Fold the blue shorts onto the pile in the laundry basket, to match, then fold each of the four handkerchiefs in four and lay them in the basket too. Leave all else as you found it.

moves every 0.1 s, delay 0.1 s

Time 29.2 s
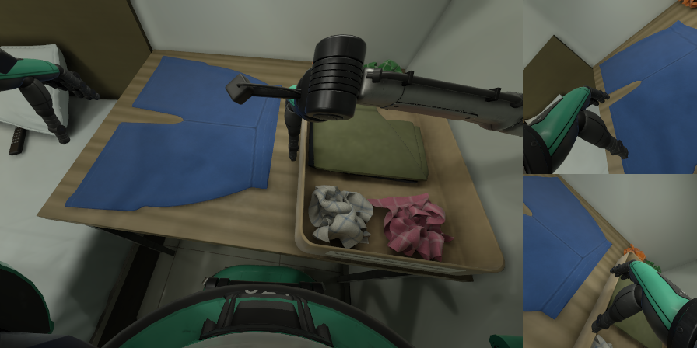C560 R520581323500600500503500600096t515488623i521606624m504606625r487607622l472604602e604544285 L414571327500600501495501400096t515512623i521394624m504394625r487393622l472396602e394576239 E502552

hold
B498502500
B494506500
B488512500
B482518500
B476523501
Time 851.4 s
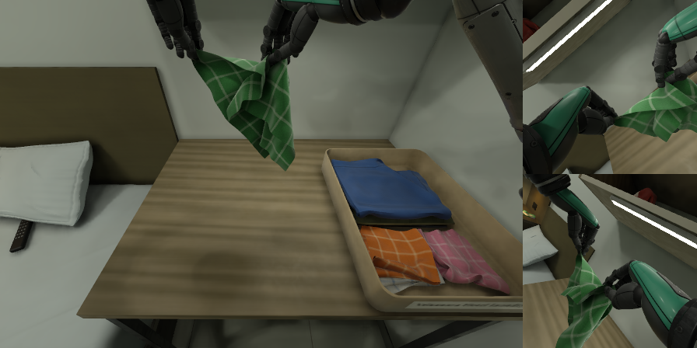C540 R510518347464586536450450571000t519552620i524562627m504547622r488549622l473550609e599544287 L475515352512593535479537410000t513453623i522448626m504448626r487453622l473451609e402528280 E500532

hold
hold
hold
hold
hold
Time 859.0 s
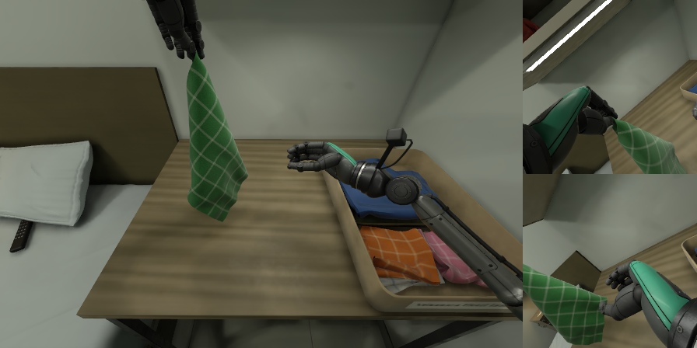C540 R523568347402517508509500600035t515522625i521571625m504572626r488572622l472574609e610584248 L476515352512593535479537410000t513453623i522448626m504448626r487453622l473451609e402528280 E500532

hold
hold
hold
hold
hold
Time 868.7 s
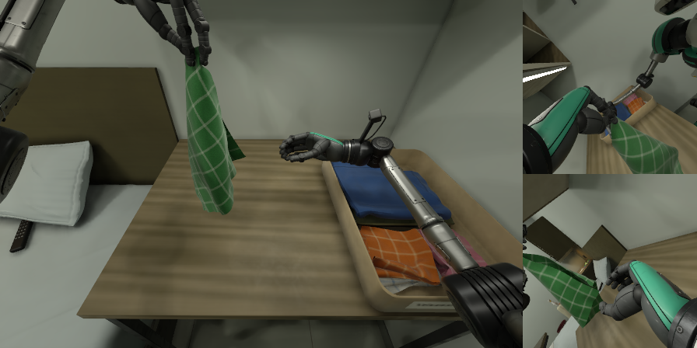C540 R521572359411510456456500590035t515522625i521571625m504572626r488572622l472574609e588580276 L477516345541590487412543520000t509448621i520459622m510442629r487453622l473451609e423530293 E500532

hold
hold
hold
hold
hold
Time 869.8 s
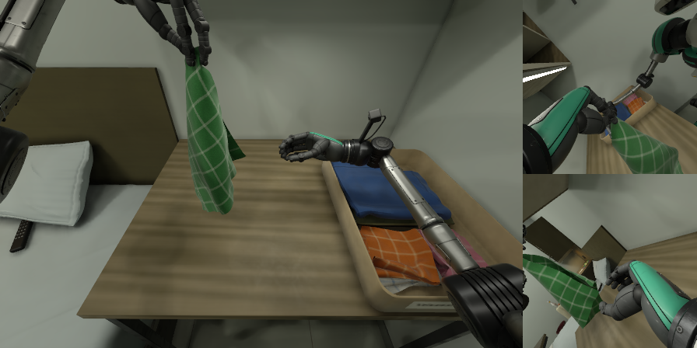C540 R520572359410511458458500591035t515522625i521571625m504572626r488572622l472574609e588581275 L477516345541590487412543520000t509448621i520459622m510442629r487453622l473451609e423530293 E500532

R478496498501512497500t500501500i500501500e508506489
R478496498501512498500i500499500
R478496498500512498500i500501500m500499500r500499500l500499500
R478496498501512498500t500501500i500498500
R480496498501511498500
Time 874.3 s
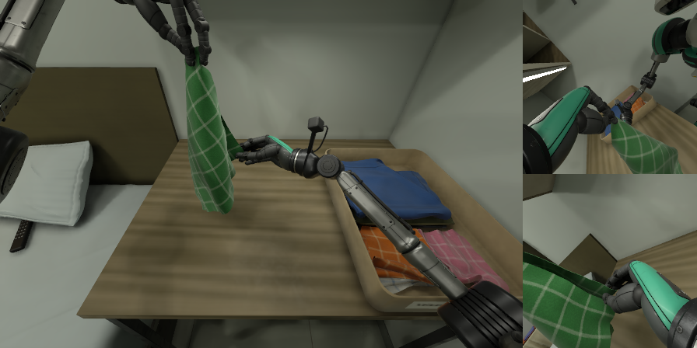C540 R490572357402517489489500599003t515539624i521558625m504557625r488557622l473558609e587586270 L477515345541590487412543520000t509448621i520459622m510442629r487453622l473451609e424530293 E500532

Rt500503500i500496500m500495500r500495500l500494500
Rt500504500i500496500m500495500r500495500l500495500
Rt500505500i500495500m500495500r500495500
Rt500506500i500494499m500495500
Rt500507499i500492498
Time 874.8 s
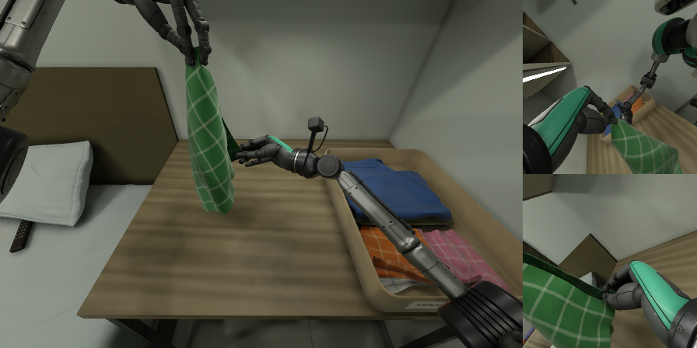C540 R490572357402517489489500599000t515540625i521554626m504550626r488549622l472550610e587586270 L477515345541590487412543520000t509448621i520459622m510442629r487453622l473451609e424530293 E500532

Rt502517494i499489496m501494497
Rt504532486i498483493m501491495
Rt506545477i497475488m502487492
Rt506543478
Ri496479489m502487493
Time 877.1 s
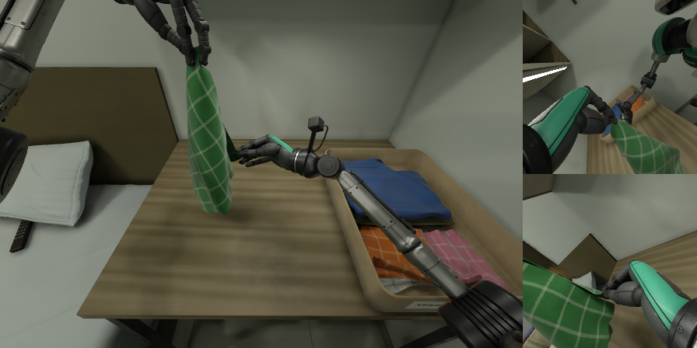C540 R491571357402519489489500599000t514544625i522549625m504550627r488547622l473549609e588585270 L476516345541590488412543519000t509448621i520459622m510442629r487453622l473451609e423530293 E500532

R513486500504501490500e515484506 L489505503498495498500
R514486501504500490500 L489505503498495498500
R514485501504500489500 L490503503498494498500
R513486501504501489500 L489505504498494498500
R512486500505501490500 L489505504498495498500e489505494
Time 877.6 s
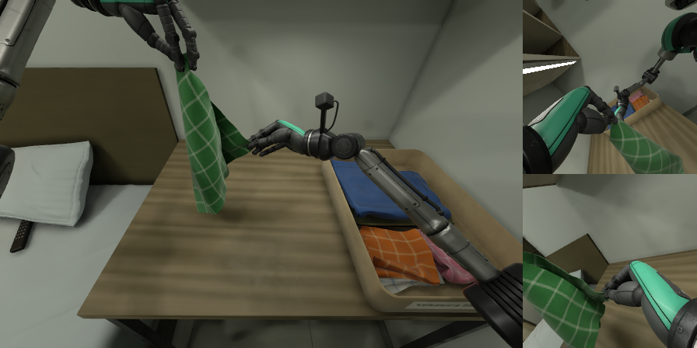C540 R498564358408538493490494599000t514545625i522550625m504550627r488547622l473549609e595577274 L470518347545588489412546508000t509448621i520459622m510442629r487453622l473451609e418534291 E500532

R511485500505500490500 L490507504498494497500
R511484499504500489500 L491508505498494497500
R510482499504501489500 L490509505498494498500
R510483499504501489500 L490509505498494498500
R509483498504500489500 L491510505498494498500
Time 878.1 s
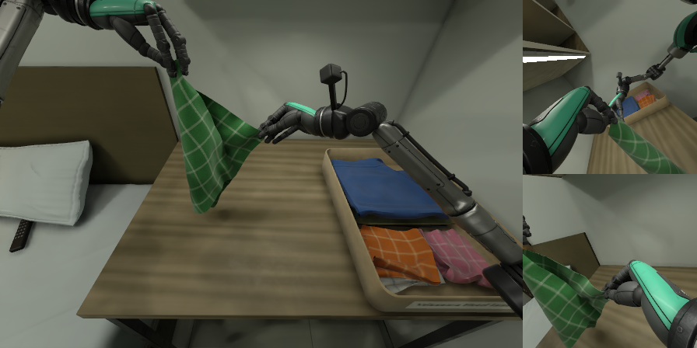C540 R505557358417556498490488599000t514545625i522550625m504550627r488547622l473549609e599570276 L465522350550586491414550497000t509448621i520459622m510442629r487453622l473451609e412538288 E500532

R509483498504500489500 L491510505498495498500
R510484499504501490500 L490510506498495498500
R510484499505501490500m501486492 L491510506498494498500
R507484498505500489500 L493511505498494498500
R504485498504500489500 L494512503498494498500
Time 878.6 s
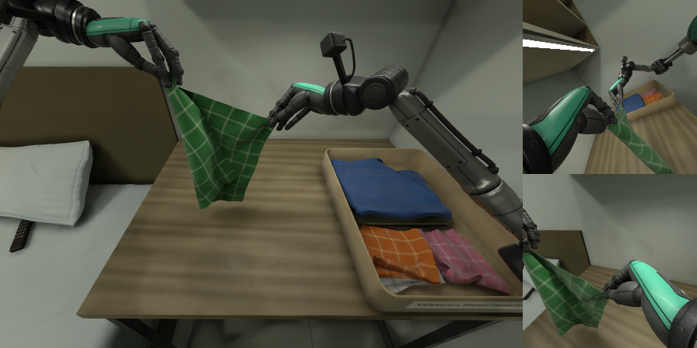C540 R510549358429571504488482598000t513545625i522550626m504550627r488547622l473549609e601562279 L460527353554584493416553486000t509448621i520459622m510442629r487453622l473451609e409542285 E500532

R503486499504501489500 L496513503498494497500
R503486498504501490500 L496514504498494497500
R503486498504500490500 L496514504498495498500
R503486498504500490500 L496513504498495498500
R503486499504501489500 L496513504498494498500
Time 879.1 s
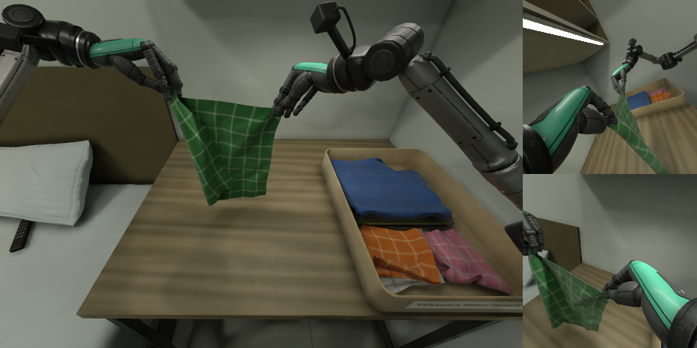C540 R513542357444582511485477596000t513545625i522549625m502550627r488547622l473549609e601555283 L458534355559581495421556476000t509448621i520459622m510442629r487453622l473451609e405548282 E500532

R503487498504501490500 L495513503498495498500
R502492499502500494500 L497508501499497499500
R501497500501500498500
L500500500
hold
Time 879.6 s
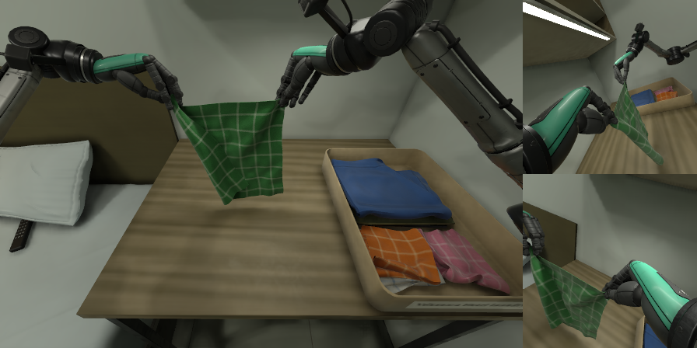C540 R514538357455588516483474595000t513545625i522550625m502550627r488547622l473549609e600550285 L457539357561579497424557469000t509448620i520459622m510441629r487453622l473451609e403552279 E500532

hold
Li499511494
hold
hold
hold
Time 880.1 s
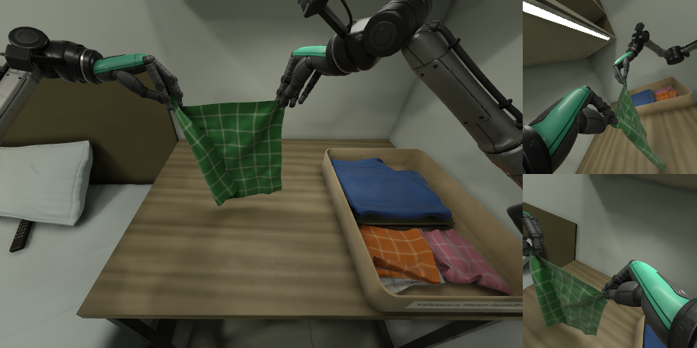C540 R514538357455588516483474595000t513545625i522550625m502550627r488547622l473549609e600550285 L457539357561579497424557469000t509448620i520459622m510441629r487453622l473451609e403552279 E500532

hold
hold
hold
hold
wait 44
R500500501 L500500501505501499500
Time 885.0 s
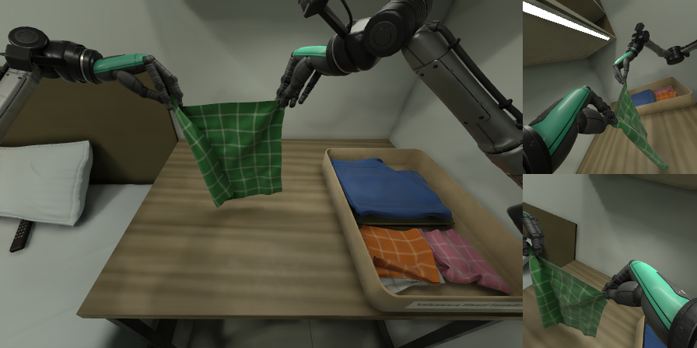C540 R514538357455588516483474595000t513545625i522550625m502550627r488547622l473549609e600550285 L457539357561579497424557469000t509448620i520460622m510441629r487453622l473451609e403552279 E500532

R500501503 L500500502511502499500e498502497
R500501505 L500500502514502499500
R500501505 L499500502515502499500
R500501505 L499501502514503499500
R500501505 L500501502514503499500
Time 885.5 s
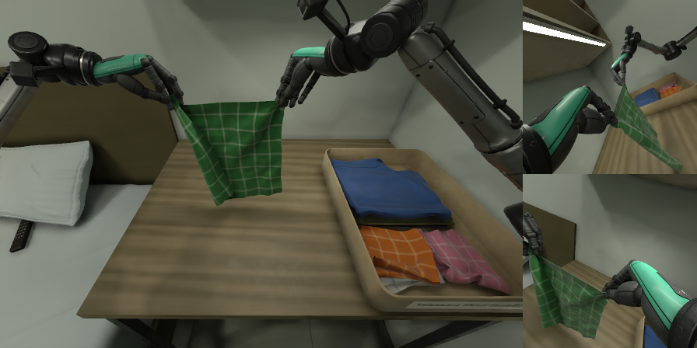C540 R514538359455588516483474595000t513545625i522550625m502550627r488547622l473549609e599550286 L456540358562578510424563482000t509447620i520460621m510441629r487453622l473451609e403553278 E500532

R500501505 L500501503514503498500
R500501505 L500501502514502498500
R500501505 L500501502514502499500
R500501504 L500501502514503499500
R501501504 L500501502514503499500
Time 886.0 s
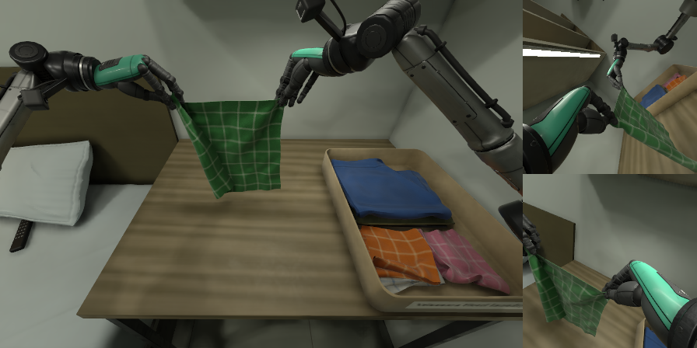C540 R514539362455588516483474595000t513545625i522550625m502550627r488547622l473549609e598550287 L456540360564572527425566503000t509447620i520461621m510441629r487453622l473451609e403557277 E500532

R501501505 L500501502514503499500
R500501505 L500501502514503499500
R500501505 L500502503514503499500t510475485e501503499
R500501505 L500502503514502499500
R500501505 L499502503514502499500
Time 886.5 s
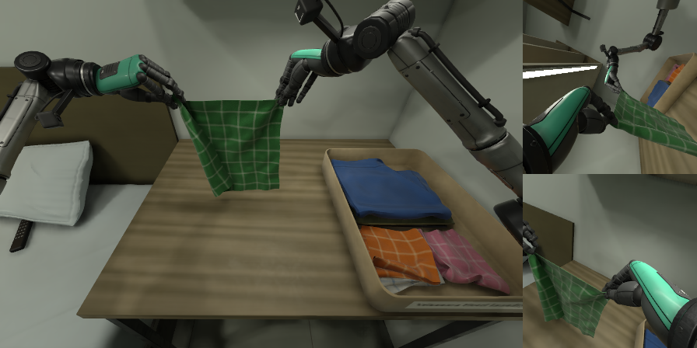C540 R514540365455588516483474595000t512545625i522550625m502550627r488547622l473549609e597550287 L457541362567562541427564524000t509447620i520461621m511441629r487453622l473451609e405560277 E500532

R500502505 L500501502514503499500
R500501504e500497501 L500501502513503499500
R500501503 L500501502508501499500
L500500501503500500500
hold
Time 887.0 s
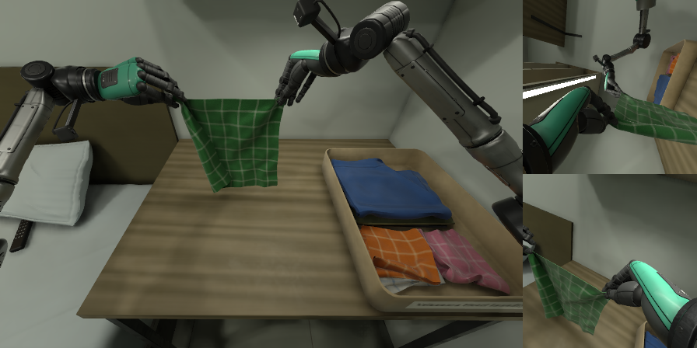C540 R514541367455588516483474595000t512545625i522550625m502550627r488547622l473549609e596549288 L456541364570551551429558540000t509447620i520461621m511441629r487453622l473451609e406562277 E500532

R500499499
L500500499
hold
hold
hold
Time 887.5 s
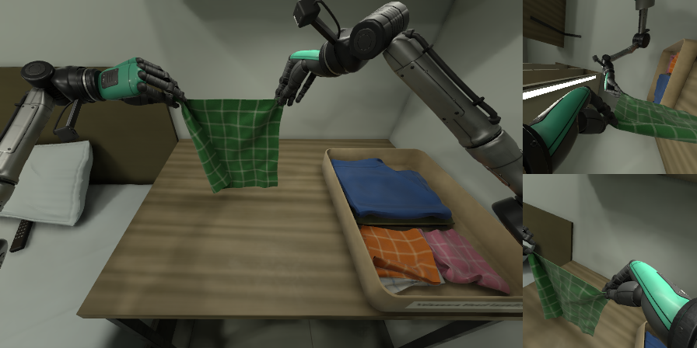C540 R514541367455588516483474595000t512545625i522549625m502550627r488547622l473549609e596549288 L456541364569551551429557540000t509447620i520461621m511441629r487453622l473451609e406562277 E500532

hold
hold
hold
hold
hold
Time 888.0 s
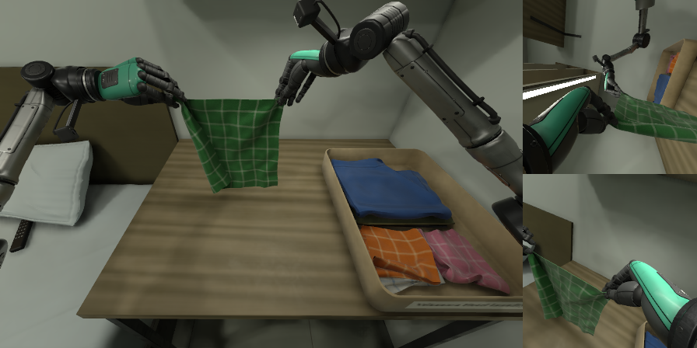C540 R514541367455588516483474595000t512545625i522549625m502550627r488547622l473549609e596549288 L456541364569551551429557540000t509447620i520461621m511441629r487453622l473451609e406562277 E500532

hold
hold
hold
hold
hold
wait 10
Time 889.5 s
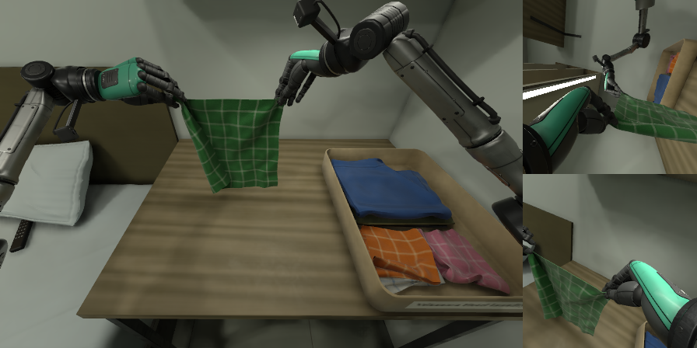C540 R514541367455588516483474595000t512546625i522549625m502550627r488547622l473549609e596549288 L456541364569551551429557540000t509447620i520461621m511441629r487453622l473451609e406562277 E500532

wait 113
R500492498499500499500 L502501498497500500500
R500485496498500498500 L505503497493499501500
R500482495498501497500 L506504496491498502500
R500483494498501497500 L506504496491498502500
R500483494498500497500 L506503496492499502500
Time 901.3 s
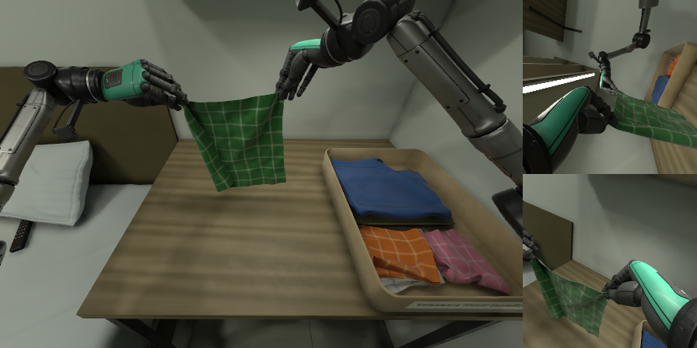C540 R514536366458589514483477596000t512546625i522549625m502550627r488547622l473549609e595546289 L458542363568556548427559534000t508447620i520462621m511441629r487453622l473451609e406562276 E500532

R500483495498500498500 L506503497492499502500
R500483496498500498500 L506504497491498502500
R499483495498500497500 L507505497491498502500
R499485494498501497500 L510508495490498502500
R499487494498501497500 L514511494489498502500
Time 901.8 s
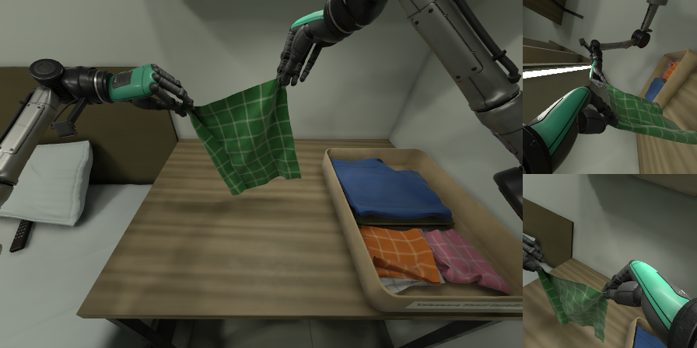C540 R515528363462592511482481596000t512546625i522549625m502550627r488547622l473549609e592540291 L461545361564565540424561522000t508447620i520461621m511441629r487453622l473451609e405562276 E500532

R500488494497501496500 L516514494488498503500t511475485
R500488494497500496500 L516514494488498503500
R499489494497500497500 L516514494489498502500e498500498
R500490494498500497500 L516514494489498502500
R500492495498501497500 L515512495491498502500
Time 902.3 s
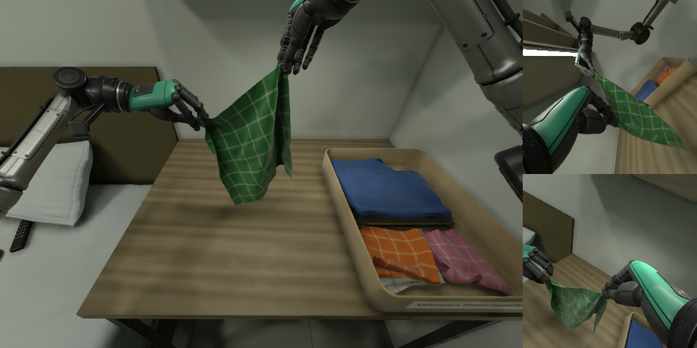C540 R514522360468594507482487597000t512546625i522550625m502550627r488547622l473549609e589534293 L469553358560575527421561506000t508447620i520461621m511441629r487453622l473451609e405563275 E500532

R500496496 L516511496493499502500
R499498497499500498500 L516511496494499501500
R500498498499500498500 L516511496494499501500
R500497498499500498500 L516511496494499501500
R500497497498500499500 L515509497495499501500
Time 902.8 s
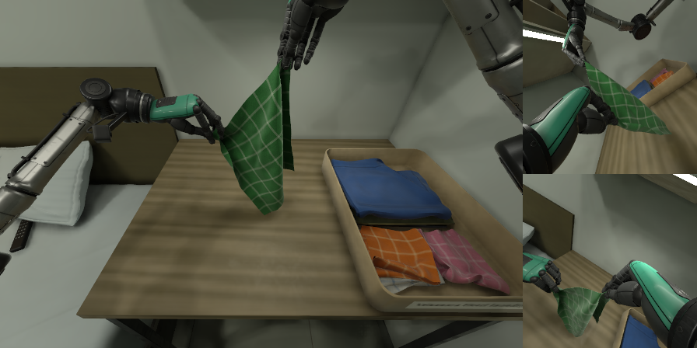C540 R514519358472596505482490598000t512546625i522550625m502550627r488547622l473549609e587531294 L477560355557580517419559496000t508447620i520461621m511441629r487453622l473451609e406564275 E500532

R500498498499500499500 L509506498497499501500
L503502499
hold
hold
hold
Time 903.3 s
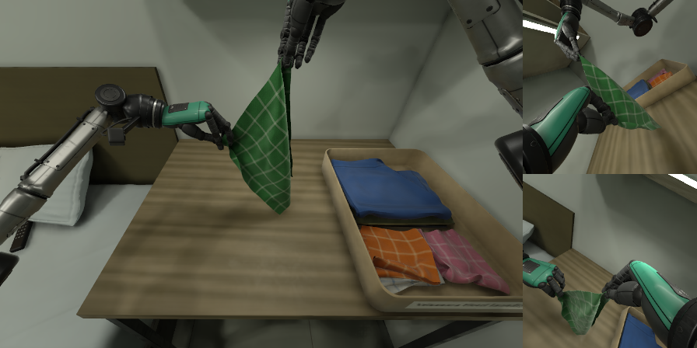C540 R515519357473596504482491598000t512546625i522550625m502550627r488547622l473549609e587530294 L482562354556582514418557492000t508447620i520462621m511441629r487453622l473451609e407565276 E500532

hold
hold
L499499500
hold
hold
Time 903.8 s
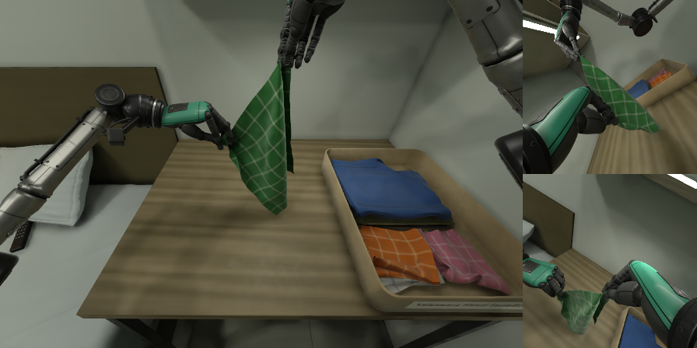C540 R515519357473596504482491598000t512546625i522550625m502550627r488547622l473549609e587530294 L481562354556582514418557492000t508447620i520462621m511441629r487453622l473451609e407565276 E500532

hold
hold
hold
hold
hold
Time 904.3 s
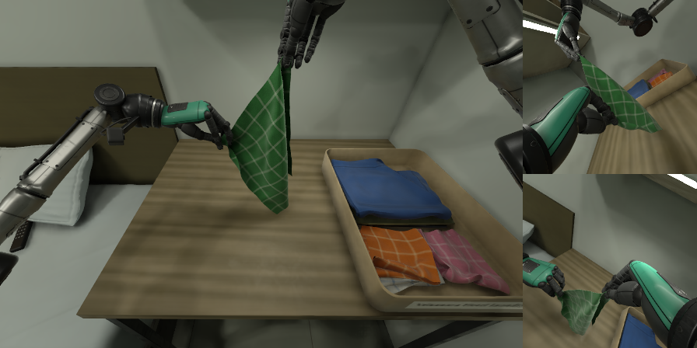C540 R515519357473596504482491598000t512546625i522550625m502550627r488547622l473549609e587530294 L481562354556582514418557492000t508447620i520462621m511441629r487453622l473451609e407565276 E500532

hold
hold
hold
hold
hold
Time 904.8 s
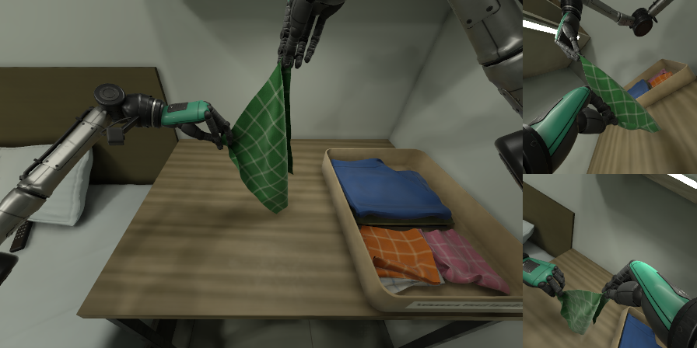C540 R515519357473596504482491598000t512546625i522550625m502550627r488547622l473549609e587530294 L481562354556582514418557492000t508447620i520462621m511441629r487453622l473451609e407565276 E500532

hold
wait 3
Li499508495
Lt510483491i500503498m494517492r500497500l499497500
Lt508501500i501491503m494509495r500492500l499494500
Lt506516504i502479506m495502496r500489500l500489500
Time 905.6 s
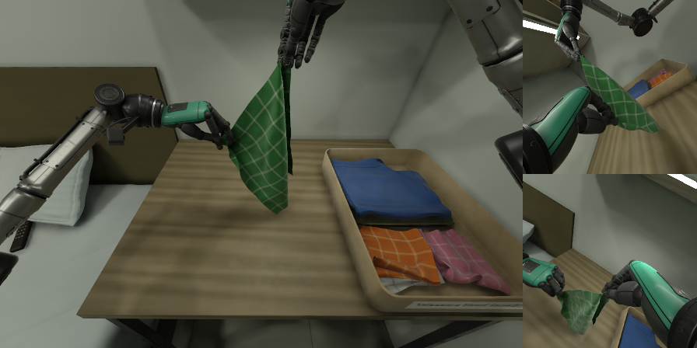C540 R515519357473596504482491598000t512546625i522550625m502550627r488547622l473549609e587530294 L481562354556582514418557492000t508447620i520462620m509441629r487453622l473451609e407565276 E500532

Lt508519505i501483504m498500496r500490500
Lt511521506i502480504m499501496l500494500
Lt511518504i501486502l500497500
Lt509513502m500500499
Lt500503500i500498500m500498500r500498500l500497500
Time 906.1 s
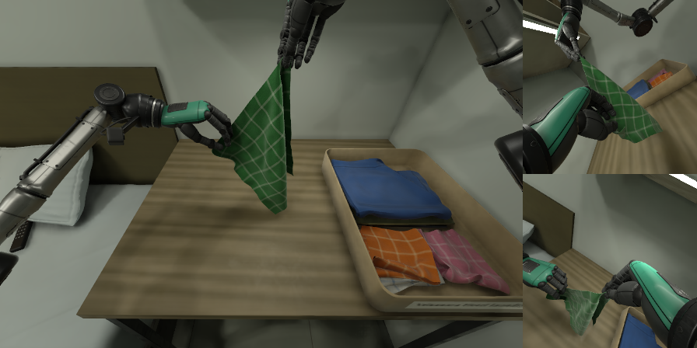C540 R514519357473596504482491598000t512546625i522549625m502550627r488547622l473549609e587530294 L481562354556582514418557492012t516467625i521439625m504441625r487441622l472440609e407565276 E500532

Lt497499500m500496501r500496500l500495500
L499499499t496498499i499500499m500495501r500496500
Lt498503500i500496500m500493501r500493500l500493500
L499500500t499503499
Li500497500
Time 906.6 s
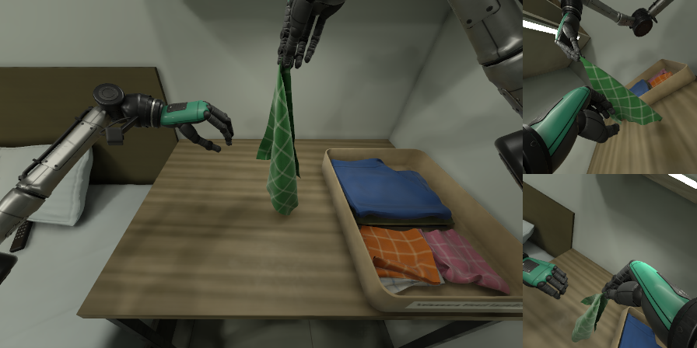C540 R515519357473596504482491598000t512546625i522549625m502550627r488547622l473549609e587530294 L481562354556582514418557492020t516471625i521436625m504436625r487436622l472434609e407565276 E500532

Ll500499500
hold
L499499499t500501500i500499500m500499499l500499500
L494500499498499501500
L488501499495497501500t500502500i500498500m500498500r500499500l500498500
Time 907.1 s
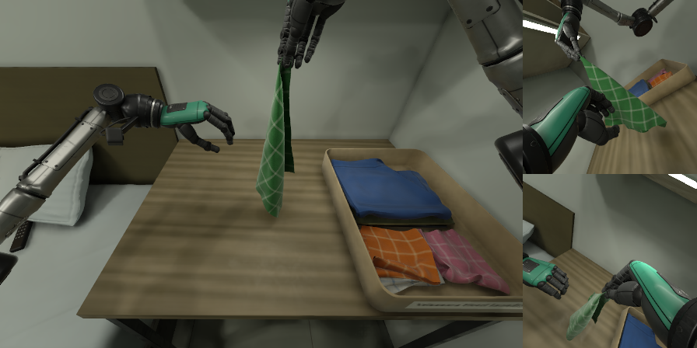C540 R515519357473596504482491598000t512546625i522549625m502550627r488547622l473549609e587530294 L481562354556582514418557492025t515473624i521433625m504433625r487432622l472430609e407565275 E500532

L485502498493497501500l500499500
L485502498493497501500t500502500i500498500r500498500l500498500
L485501498493496501500m500499500l500499500
L485501498493496501500
L488502498491493500500
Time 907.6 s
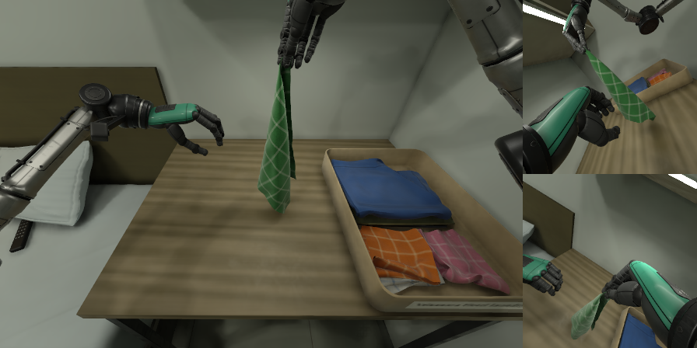C540 R515519357473596504482491598000t512546625i522549625m502550627r488547622l473549609e587530294 L473563353554584508418555481030t515476624i521430625m504431625r487430622l473428609e403564273 E500532

L491503499488489499500
L493503499487487498500
L494502498487487497500e487496488
L493502498488486497500
L493502499488486497500
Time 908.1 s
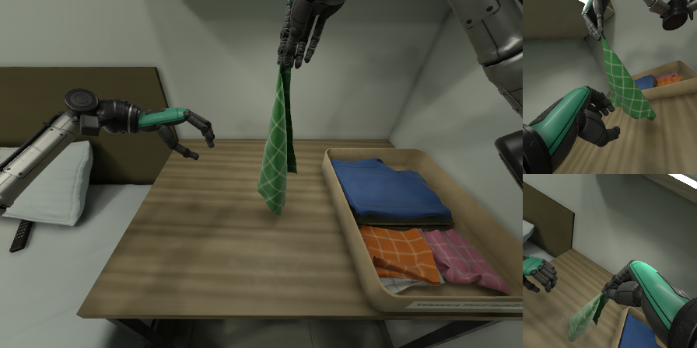C540 R515519357473596504482491598000t512546625i522549625m502550627r488547622l473549609e587530294 L469565352556583501426550456031t515476624i521430625m504430625r487430622l473428609e398563268 E500532

L493502499487487498500
L494502498487487498500
L494503498488486497500
L493503498488486497500
L493502498487487498500
